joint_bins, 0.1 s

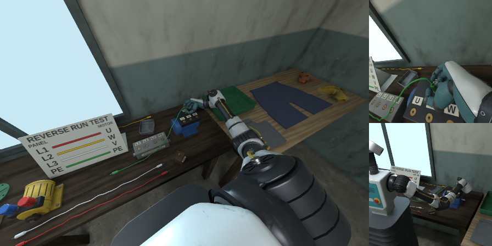R joints 23 40 71 91 -62 3, 550 -364 965, 9 82 -56, 99 -11 0, 9, tips 17 30 107, 18 64 108, 6 44 74, -10 41 64, -21 39 58. Torso joints 427. Base. Head -33 49. Camera 59 -48 1526, 55 -35 -76, -54 -84 0

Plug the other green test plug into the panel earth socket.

130 132 126 131 125 128 24 128 128 128 128 128 128 128 128 128 128 128 128 128 128 128 128 128 128 128 128 128
